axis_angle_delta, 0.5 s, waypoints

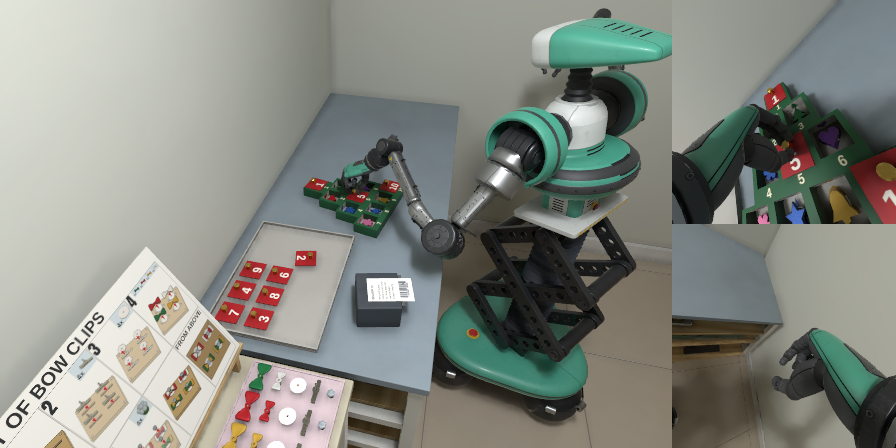R 364 -385 305, 0 0 -100, 100 -1 0, 10, tips 15 29 124, 15 65 126, 6 44 74, -10 40 66, -22 39 59. L 489 402 53, 1 3 -100, -87 -49 -2, 9, tips 15 -36 124, 24 -60 125, 6 -61 125, -10 -42 60, -22 -40 54. Base. Camera -447 1177 928, 61 -46 -64, -60 -80 0

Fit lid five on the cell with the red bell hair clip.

right position: -0.1 -0.1 0.0; gripper: 1.1; thumb: 0.0 0.0 0.0; index: 0.0 0.0 0.0; middle: 0.0 0.0 0.0; ring: 0.0 0.0 -0.1; little: 0.0 0.0 -0.1
left position: 0.0 0.0 0.4; rotation: 0.70 -0.72 0.01 0.2; gripper: 1.6; thumb: 0.0 0.3 0.0; index: 0.0 -0.4 0.1; middle: 0.1 -0.4 0.0; ring: 0.0 0.0 0.0; little: 0.1 0.0 0.1
base: 0.0 0.0 0.0
